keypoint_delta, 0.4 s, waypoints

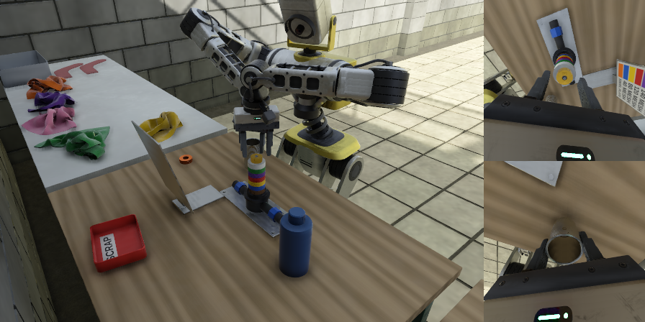R 18 563 1038, 0 100 0, -95 0 31, 56. L 25 455 819, 0 100 0, -100 0 -9, 54. Base. Camera 644, -2 51 86, 100 3 0

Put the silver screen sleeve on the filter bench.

R500511500496500501504500499 L500515500499501499499501500 B500500500
